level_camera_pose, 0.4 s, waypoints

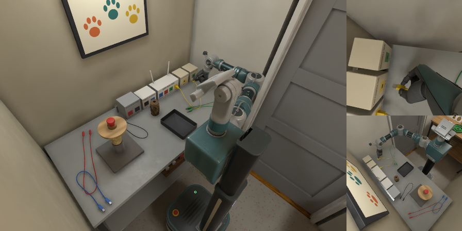R 183 873 1201, -76 65 0, 60 71 37, 0, tips 15 37 124, 18 58 125, 7 44 63, -10 43 56, -22 42 51. Base. Camera 961, 2 73 69, 100 -2 0
R546718550424565500560571537000t500500500i500500500m500500500r500500500l500500500 B500500500

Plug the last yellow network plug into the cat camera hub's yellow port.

R545715552410542485537589527000t505519493i502481492m500500501
